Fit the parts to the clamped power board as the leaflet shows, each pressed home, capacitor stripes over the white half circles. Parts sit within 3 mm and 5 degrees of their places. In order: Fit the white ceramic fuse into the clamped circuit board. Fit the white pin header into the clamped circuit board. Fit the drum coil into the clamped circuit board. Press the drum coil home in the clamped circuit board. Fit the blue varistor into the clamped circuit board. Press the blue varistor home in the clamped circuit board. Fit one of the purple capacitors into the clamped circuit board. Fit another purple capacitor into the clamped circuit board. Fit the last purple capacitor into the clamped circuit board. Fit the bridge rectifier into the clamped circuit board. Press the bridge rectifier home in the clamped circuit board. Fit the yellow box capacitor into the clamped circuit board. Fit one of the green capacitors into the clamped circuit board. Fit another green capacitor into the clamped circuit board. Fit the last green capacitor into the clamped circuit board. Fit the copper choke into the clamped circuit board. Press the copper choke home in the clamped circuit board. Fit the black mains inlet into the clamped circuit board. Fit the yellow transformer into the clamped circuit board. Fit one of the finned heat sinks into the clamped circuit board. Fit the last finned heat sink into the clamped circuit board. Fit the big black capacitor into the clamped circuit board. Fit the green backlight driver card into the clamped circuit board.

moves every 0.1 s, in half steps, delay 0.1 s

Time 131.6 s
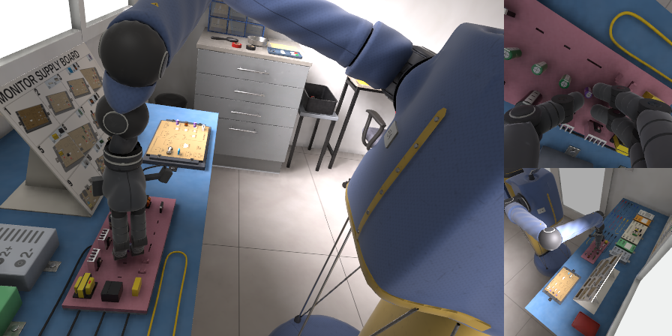C532 R458623360498600493549495413009t500484677i515515678m485515678e476506467

Rt500505500m500496500
Rt500501500i500499500m500494500
Rt500505498i500496499m500497499
Rt500512494i500490496m500492496
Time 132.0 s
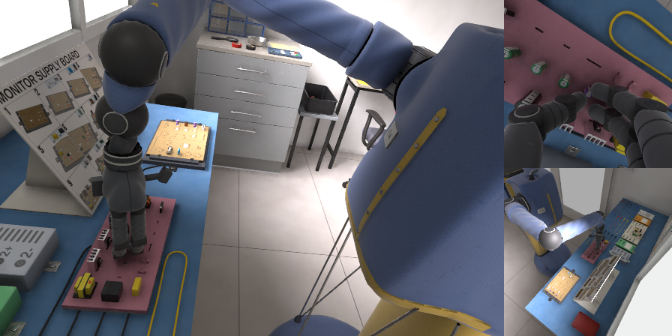C532 R458623360498600493549495413002t500487677i515513679m485510678e476506467

Rt500519490i500484493m500488493
Rt500519490i500482492m500488494
Ri500481491
Rt500517492
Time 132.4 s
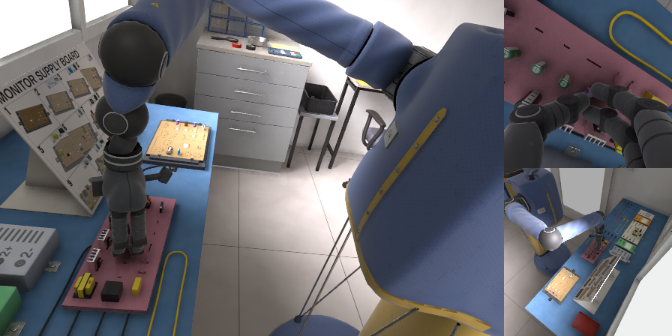C532 R458623360498600493549495413000t500491675i515513678m485503674e476507467

Rt500515493i500483492m500494497
R502494498t500509497i500487495m500499500
R502490498t500506498i500490496m500501501
R502486498
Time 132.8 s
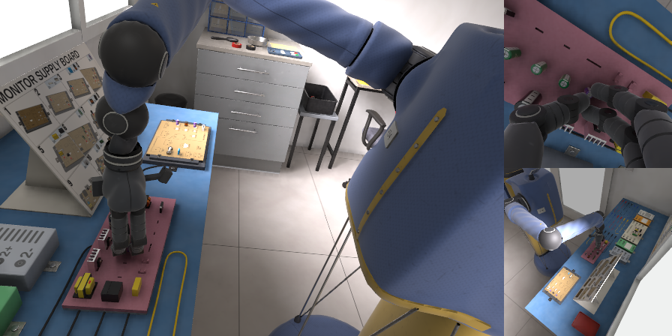C532 R458622360498600493549495413000t500491675i515513678m485503675e476506467

R502484498
R502478498
R502476498
R502484498
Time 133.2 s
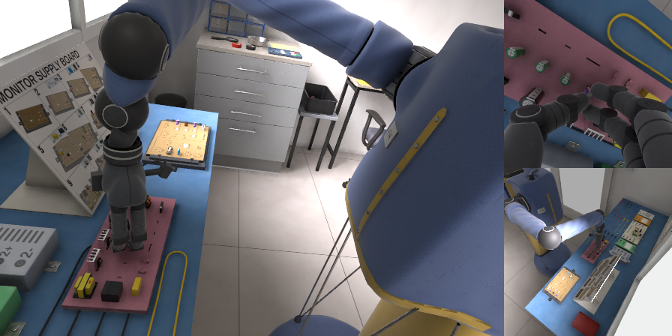C532 R458619360498600493549495413000t500490676i515513678m485504676e477505468

hold
hold
R502476502e506482503
R503454510e519446508
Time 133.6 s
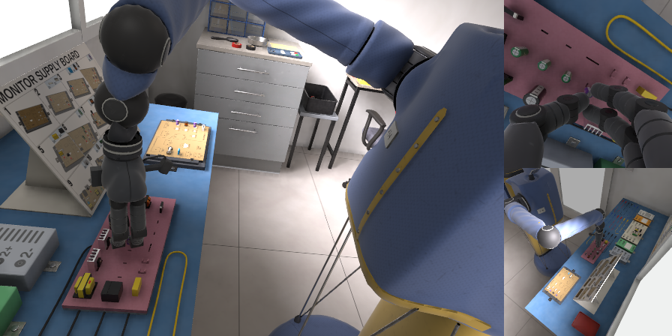C532 R458617360498600493549495413000t500490676i515513678m485504676e477504468

R504450540500502500500i500489495m500499499e530434535
R508464574500504498500e534456569
R509478600e533486597
R508490608498504498500e534502605
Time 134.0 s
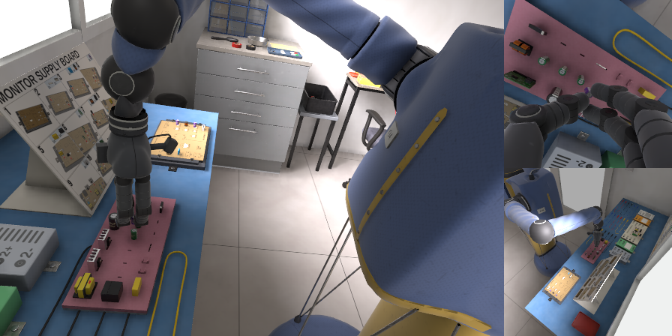C532 R459609368498600493548495413000t500490676i515513678m485504675e483492476

R508496608500506496500t500510496i500487495m500497499e536508605
R509498606500506496500t500508496i500488495m500498499e541508600
R511498605500504498500t500507497m500499500e545508598
R512496607500504498500t500506497i500489495e551506597
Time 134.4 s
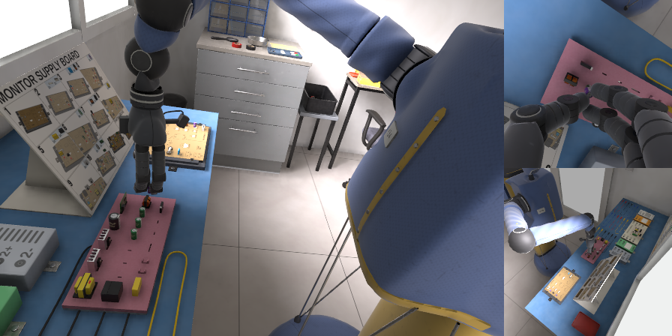C532 R460608392500600491545492411000t500491676i515513678m485504675e491492498

R512498607500506496500i500489496
R510500608500506496500
R507498606500506498500t500508497i500489495e560512586
R510498608502506498500t500506498i500489496e564510586
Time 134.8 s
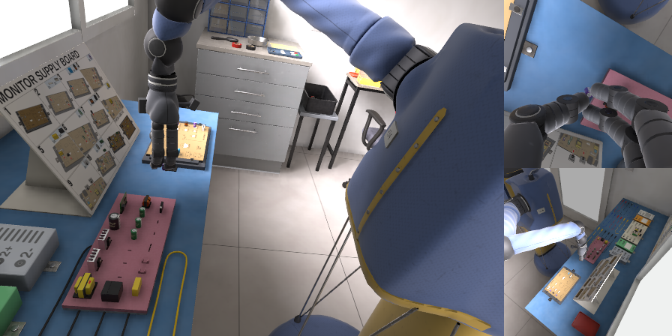C532 R462608416501599490542490410000t500490676i515513678m485504676e503495520

R512496607502506498500e565514581
R509496606500506498500t500507497i500489495m500499499e567516577
R510498608500506498500t500507497e570516573
R510498608500506498500e570518567
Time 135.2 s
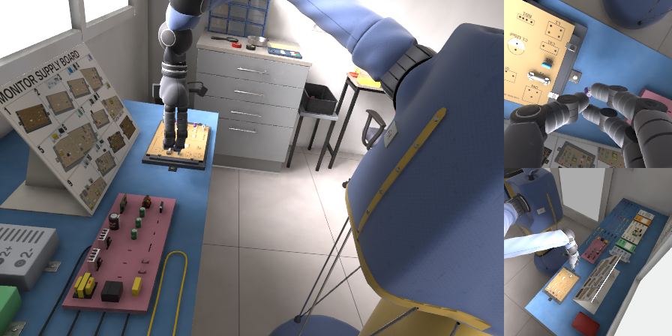C532 R464608439502599489537489408000t500490676i515512678m485504676e518497538

R510498608500506496500t500508496e571520565
R510496608500506496500e569520559
R510498608t500510496i500487495m500497499e568522555
R511500605502504500500t500511495i500485494m500496498e566524549
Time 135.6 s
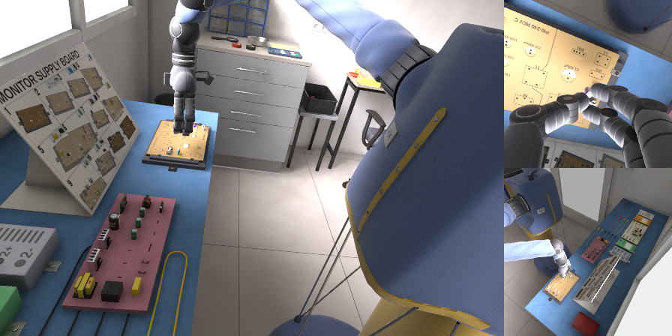C532 R466608463503599487533487406000t500490676i515513678m485504675e534501552

R511504603502506498500t500513494i500483493m500494498e563524545
R511510597t500515493i500482492m500493497e556524538
R507524580502502500500t500517492i500480491m500492496e541528530
R504536556502502500500e526526521
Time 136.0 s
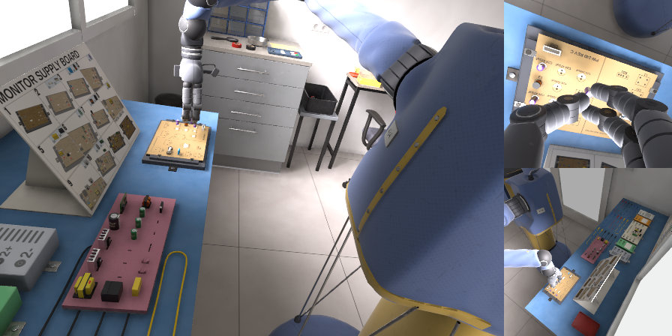C532 R468610486504599487530486406000t500491676i515512678m485502675e548505562

R503538528502502500500m500492496
R503534508t500512495i500483493m500496499
R502518498t500506497i500488495m500500501
Rt500505498m500501501
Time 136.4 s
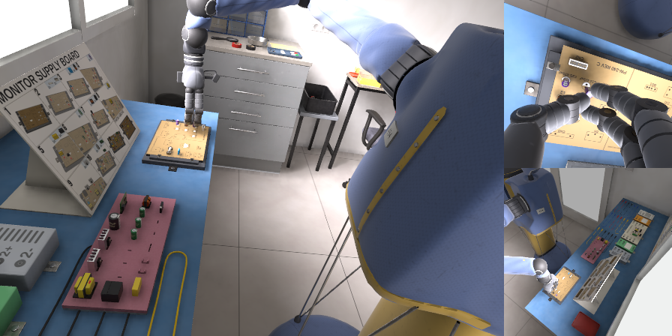C532 R468618494504599487529486405000t500491676i515512678m485502675e551510565

hold
Rt500507497m500500499
R502498498500502500500
R504498498502506502500
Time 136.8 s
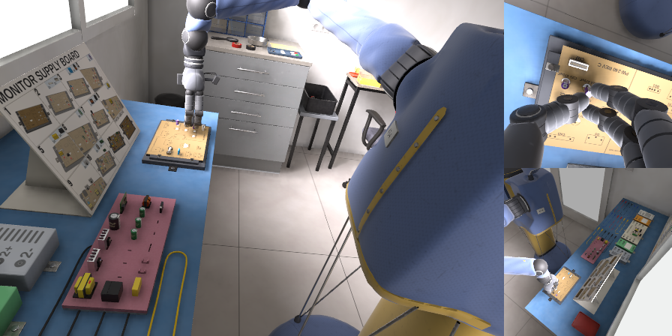C532 R468619494504599487529487405000t500490676i515512678m485503676e551510565

R504498498503512506500
R504498498503512506500
R504500500502508504500
hold
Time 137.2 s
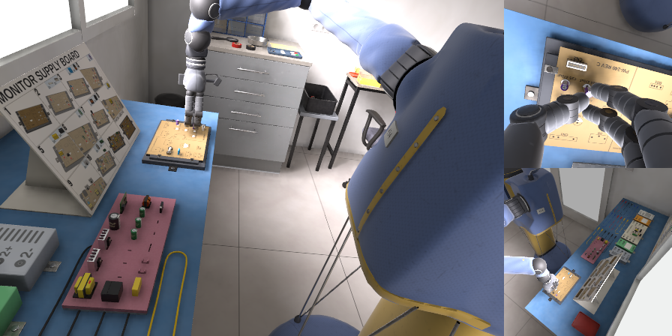C532 R468619494501599488522489403000t500490676i515512678m485503675e553511566

hold
R502498498
hold
R502500498
hold
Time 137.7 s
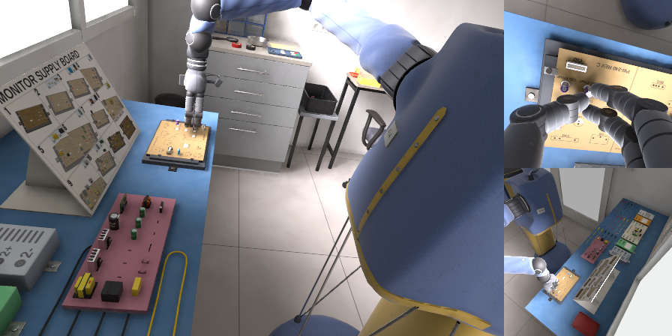C532 R468619494500599489521489403000t500490676i515512678m485503675e553512566

R502500498
R502500498
R502500498
Ri500487495m500498500
Rt500510496i500486494m500497499
Rt500512495i500484493m500495498
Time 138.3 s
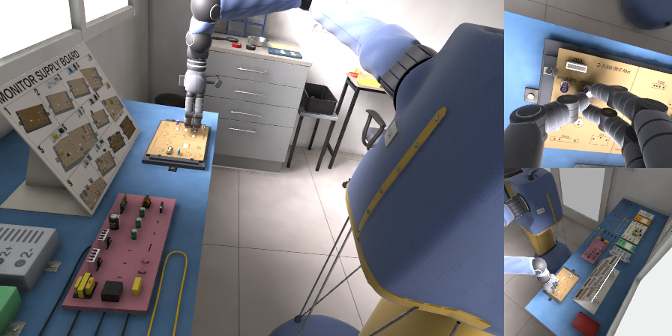C532 R468620494500599489521489403000t500490676i515512678m485503675e553512566

Rt500515493i500482492m500493497
R502496498t500516492i500480491m500492496
R502494498t500517492i500479491m500492496
R502494498498498500500t500515493i500481491m500494497
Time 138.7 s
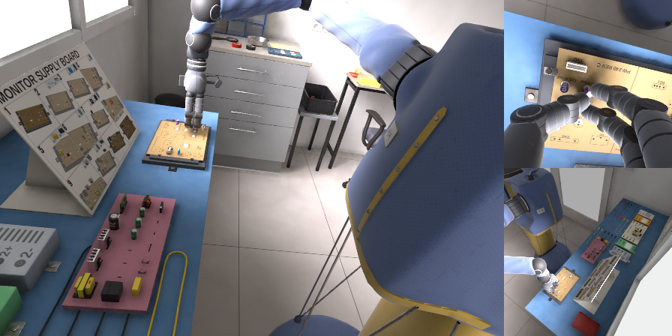C532 R468620494500599489521489403000t500491676i515512678m485502675e553512566

Rt500509496i500485493m500498499
R500496498498498500500t500505498i500487495m500501500
R500498498
R502500498i500488495
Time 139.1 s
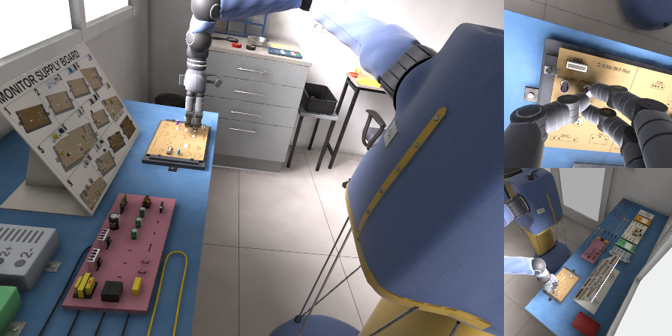C532 R468619494500599488522488403000t500490676i515512678m485502675e553512567

Rt500507497
R502500498
R502502498
hold
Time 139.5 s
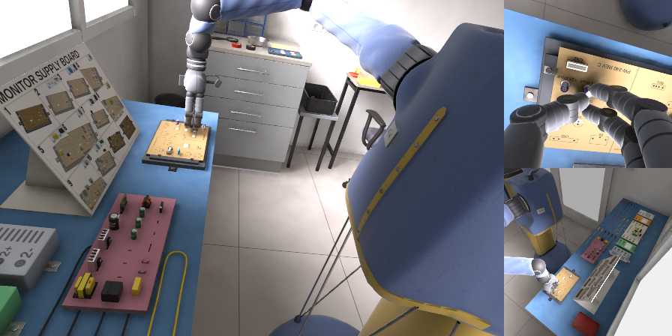C532 R468620494500599487523488403000t500490676i515512678m485503675e553512567

hold
hold
R504500498495500511500
R506504497492498521500
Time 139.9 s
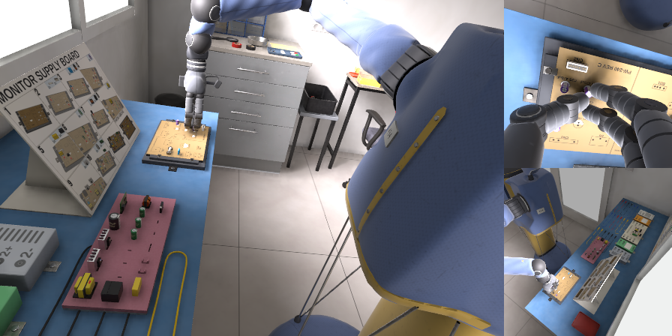C532 R468620494500599487523488403000t500490676i515512678m485503675e553513567

R506506499494498517500t500508497i500487495m500499500
R504510500t500510496i500485494m500497499
R500514496t500512495i500484493m500495498e504506504
R500516496t500513494i500482492m500494497e502502502
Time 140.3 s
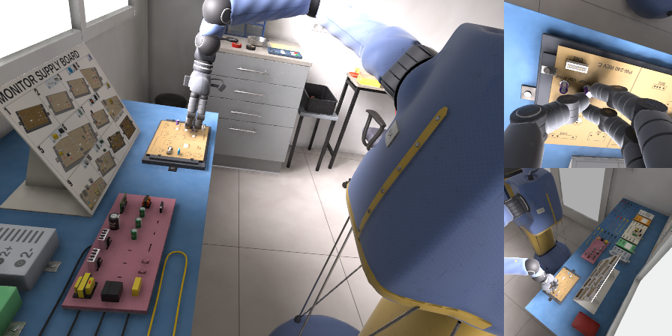C532 R468621494490598483525486404000t500491676i515512678m485503675e561517571

R502514498t500517491i500484494m500493497
Rt500519490i500483493m500492496
R504508498
R504500496
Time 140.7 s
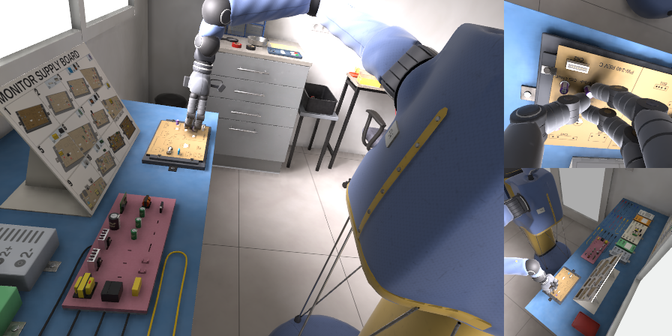C532 R468621494490598483525486404000t500492675i515512677m485502675e561516571

R504496496
R504494496
R504494496
hold
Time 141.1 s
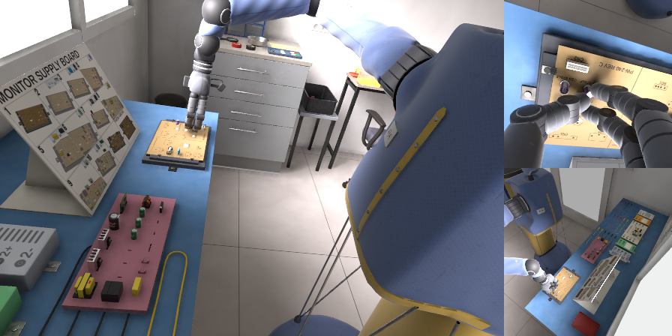C532 R468621494491598483525486404000t500492675i515512678m485502675e561516571

hold
Rt500510496i500491497m500496498
R503496494t500501500i500499500m500500501
Rt500499500i500502500m500502500
R503492494t500501499i500501500m500500499
R503476492500498502500t500500499i500501500m500502500
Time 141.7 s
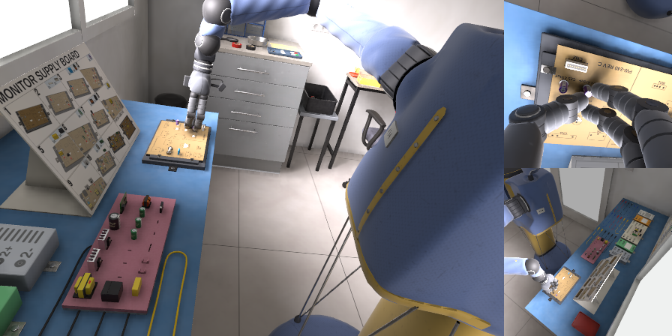C532 R468621494490598483525486404000t500489677i515513678m485502675e562516571

R502458486502490502500t500500499i500502500m500503500
R502448460502474502500t500490499i500510500m500514502
R501454432502458502500t500489500i500508500m500515502e459466476
R501468411504446502500m500514503e440460464
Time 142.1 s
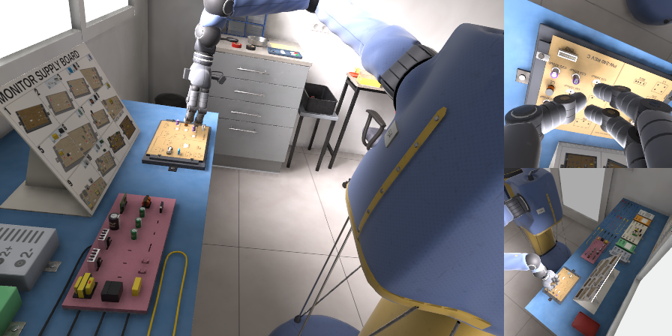C532 R468613488491598483538488408007t500484676i515518678m485509675e560513570

R501480397506436503500t500496501m500509502e427460456
R501490395505430506500t500498501e424466452
R501494397505428506500e424468448
R502496403504428504500e424472444
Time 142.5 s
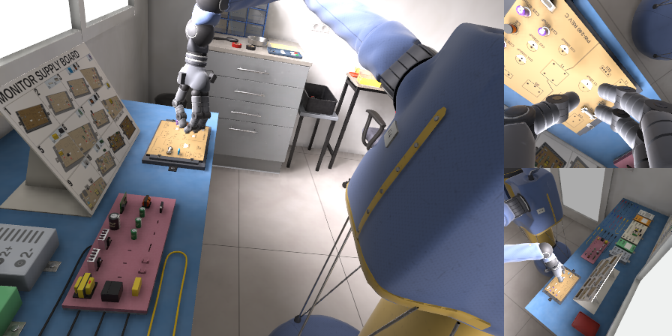C532 R468609467496599484577493436022t500477677i515522678m485521678e545504560

R502496405504426504500e425474442
R502496405505426506500m500501500e427474438
R504498407505428506500e430474433
R504498407504426504500e432474429
